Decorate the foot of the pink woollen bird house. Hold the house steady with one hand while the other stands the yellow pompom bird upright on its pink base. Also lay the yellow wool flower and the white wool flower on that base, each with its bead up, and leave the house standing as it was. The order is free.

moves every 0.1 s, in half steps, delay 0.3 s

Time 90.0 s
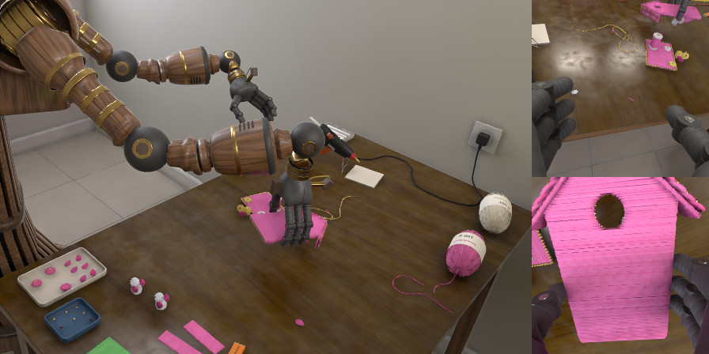C532 R531688489490599502539506408099t500438645i523556647m500556647r477556647e452642488 L512677610543547423416490447090t500554645i523447647m500447647r477447647e404652634

R499524496
R500518500
R500512500
R500506500
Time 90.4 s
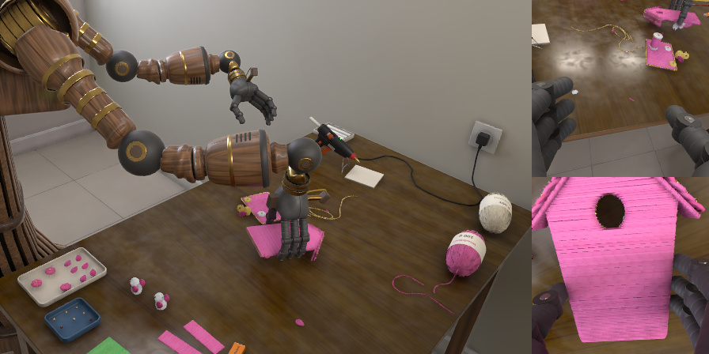C532 R529694485489599504539508408098t500440645i523556647m500555647r477556647e450642484 L512677610543547423416490447090t500554645i523447647m500447647r477447647e403652634

Ri500496500m500495500r500496500
hold
hold
R497502499t500505500r500498500
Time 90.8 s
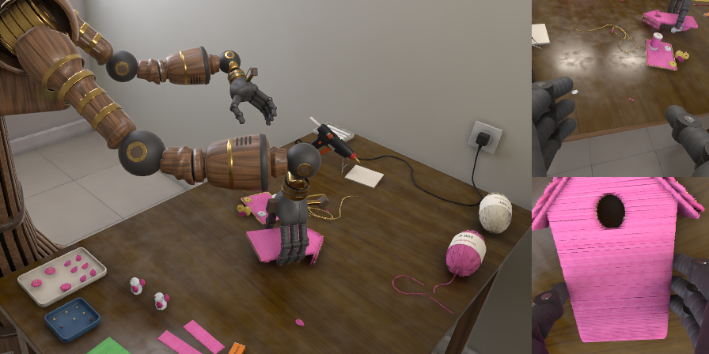C532 R529697485489599504540508408097t500441645i523556647m500555647r477556647e450643485 L512677610543547423416490447090t500554645i523447647m500447647r477447647e403652634

R497504499t500504500i500499500m500497500r500499500
R499504498t500502500m500498500
R500504500
Rt500501500m500499500r500501500
hold
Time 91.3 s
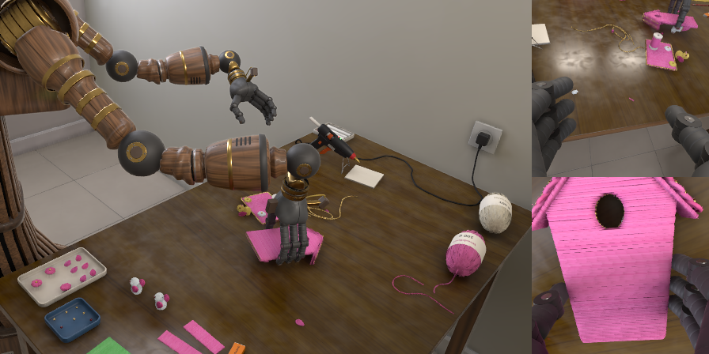C532 R529697485489599504539508408095t500441645i523554646m500554646r477554647e450643485 L512676610543547423416490447090t500554645i523447647m500447647r477447647e404652634

R498502501500498500500t500501500i500500501
Ri500500501m500499500r500499500
Rt500499500i500501500m500501500r500501500
Rt500498500i500502499m500502500r500502500
